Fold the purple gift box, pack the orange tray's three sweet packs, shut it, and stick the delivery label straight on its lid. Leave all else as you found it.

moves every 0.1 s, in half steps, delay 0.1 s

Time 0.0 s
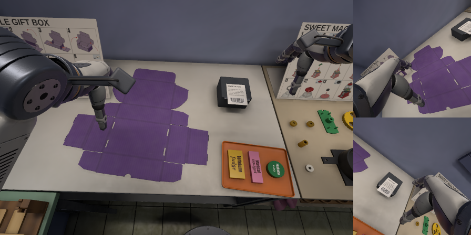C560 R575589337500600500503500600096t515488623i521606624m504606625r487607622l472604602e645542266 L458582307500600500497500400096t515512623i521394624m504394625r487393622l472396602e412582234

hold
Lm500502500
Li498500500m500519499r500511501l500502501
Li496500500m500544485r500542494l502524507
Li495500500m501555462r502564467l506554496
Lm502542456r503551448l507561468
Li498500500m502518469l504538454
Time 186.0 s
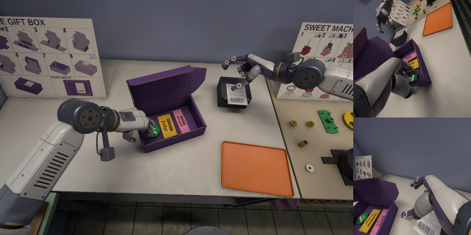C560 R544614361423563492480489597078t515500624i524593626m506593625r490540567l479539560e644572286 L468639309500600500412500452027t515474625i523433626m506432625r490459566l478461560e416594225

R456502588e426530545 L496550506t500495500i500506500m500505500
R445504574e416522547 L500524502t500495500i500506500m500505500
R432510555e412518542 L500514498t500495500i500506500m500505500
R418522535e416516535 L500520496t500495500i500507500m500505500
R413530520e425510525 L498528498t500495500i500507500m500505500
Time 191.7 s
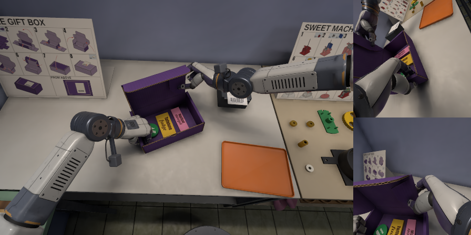C560 R501620353423563490478488597001t515536622i521552624m506552624r491541558l479541552e598547298 L468647310499600502412500452003t513466625i523449625m505446623r490457555l478458551e417598225

Rt502522491r499501499l500501499
hold
hold
Rt501522491r500501499
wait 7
Rt500522491m499483490r500501499
hold
hold
Rt500511496i500493497m500491495 Lt503480493i498508497m500506497
Rt501500500i500500501m501500500r500499500 L496534496494498498500t500499500i500501500m500501500r500500501
Rt500498500i500502500m500502500 Lt500502500i500498500m500498500
Rt500496500i500504500m500504500 Lt500503500i500496500m500495501r500500501
Rt500489501i500513501m500514500r500499502l500499501 Lt501507499i501489500m500488501r500501504l500500501
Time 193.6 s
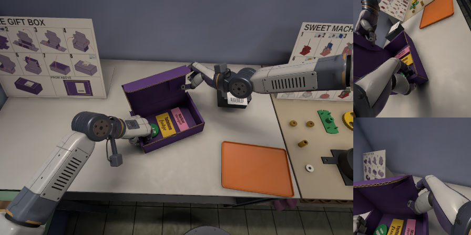C560 R501620353423563490478489597007t514533622i521555624m506555625r490542556l478542551e598547298 L469647310499600502412500452010t513470625i523447625m505444623r490457554l478458551e417598225

Rt500486501i501516500m500517499r500499503l501497503 Lt502519498i501476500m500479501r500502505l501503503
Rt501486502i502517500m500517500r500499507l500499504 Lt502520498m501480501r500503511l501501504
Rt501489501i502508500m500507500r500499506l500499503 Lt501512500i500483501m501486501l501501506
Rt502494501i501501501m500501501l500501504 Lt500503501r500502512l501500505
Rm500498501r500500502l501499504 Lt500498501r500500516l501501504
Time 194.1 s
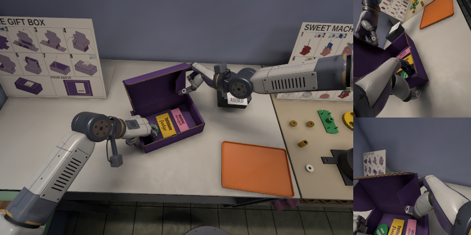C560 R501620353423563490478489597043t514515624i523573625m506573625r490540563l478540555e598547298 L469647310499600503412501452052t515489624i524422625m505421625r490459557l478460556e417598225

Rt502500500i500498500r500500502l501499504 Lm501499500r500500515
Rt501504500i500498500m500499500r500500503 Lr500499515
Rt501511499i500497499m500497499r500500501l500499500 Lr500497514
Rt500511499r500500499l500500498 Lr499496514
R511504512i500497499r500500498 Lr499497513
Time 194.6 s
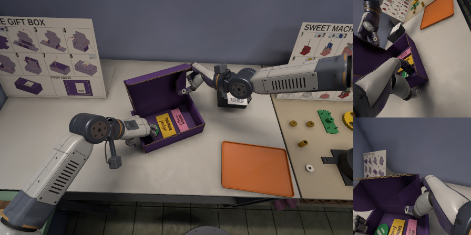C560 R501620353423563490478488597036t516519624i523569625m506570625r490540566l479539559e598547298 L468646310499600505413502451052t515487625i523420626m506420625r491461563l479461559e417598224

R537500520i500496500m500498500r500500498 Lr499496514
R569496529t500505500i500498500r500501498l500501499 L496536500
R591492536t500505500i500497500m500497500r500501498l500501498 L498524500
R579494537500494496500r500500497 L498512502
R545500534506486490500t500496501i500505501m500504501r500500502l500500502e584606494 L500500504
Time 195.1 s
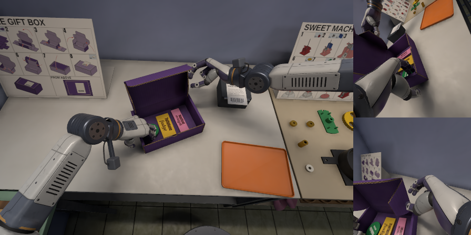C560 R516618358424564489477488597023t515528624i523565625m506566625r491541562l478540556e619556297 L468645309499600504413501451052t515487625i523420626m506420625r490460569l479461559e416597223

R521504531511480484500r499500502l500500502e544608498 L500490504r499496509
R507504526513476485500e514588501 L500482502r499498504e504494508
R507504528517470481500r500500502l500500501e488572505 L500468500e500480510
R503510530521460477500r500500502e464556510 L502450498r500502493
R499520526523452471500 L502426490498490500500r501502491
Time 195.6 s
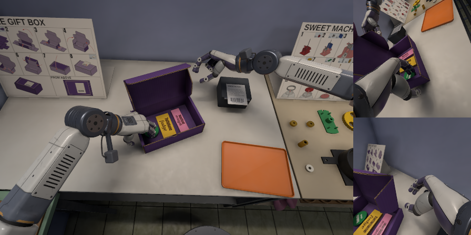C560 R520619364437575483456483588033t515523625i523571626m506571626r490541565l478540558e624575297 L468640310500600500413500452052t515487625i523420626m506420625r489457576l479461559e416596225

R489532514525450469500l501499501 L505406472494470502500r501502492
R480536501527448469500 L513386467490456504500
R476538489527448469500 L527378473488450503500e490432502
R475536485527450469500 L541378488488448503500r500500499e503428522
R477538485525452467500 L548382502490448504500
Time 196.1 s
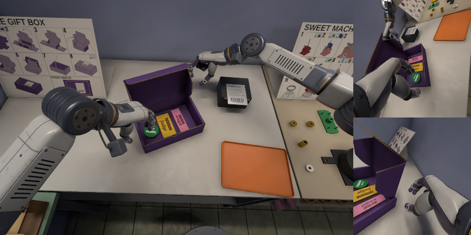C560 R518628365468593480419484556034t515523625i523571626m506571626r490541566l479539559e607582300 L472613304499600493431494428052t515487625i523420626m506420625r490460567l479461559e412584223

R479536487525452467500 L553386514490448504500
R480526489525450467500 L557390530488448503500
R486516491521460475500 L558406552488448503500
L561428579490450506500
R500504500504494496500 L560456601490450506500e600438586
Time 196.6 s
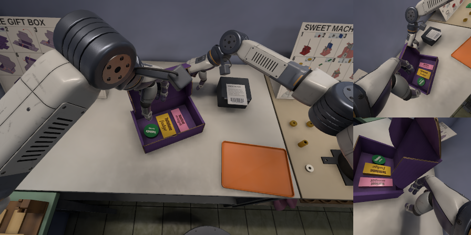C560 R514635363498600493402500519034t515523625i523571626m506571626r490541566l479539559e590580301 L485586311501599483470484406052t515487625i523420626m506420625r490460566l479461559e422565238

R502502502 L553482614490448504500
R500502500500500500500 L535508622490448504500
L511532623492448504500i500500499
L491544610492448506500
L484544585492448506500
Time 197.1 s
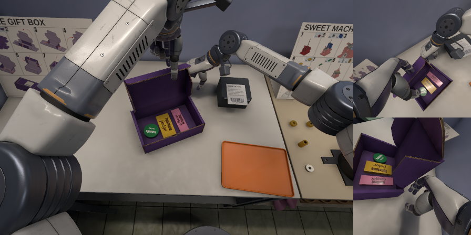C560 R515635363499600493402500518034t515523625i523571626m506571626r490541566l479539559e589580301 L494586342507596475519474405052t515487625i523420625m506420625r490460566l479461559e456555261

L486532553494460504500
L491516524498480502500
hold
hold
hold
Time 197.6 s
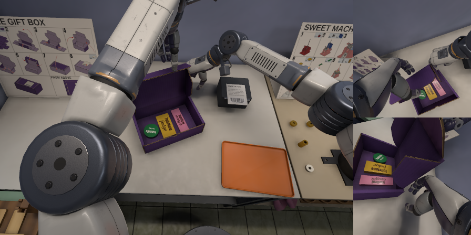C560 R515635363499600493402500518034t515523625i523571626m506571626r490541566l479539559e589580301 L492590349511596473536471411052t515487625i524420625m506420625r490460566l479461559e467556264

hold
hold
R502500500
R504498496
hold
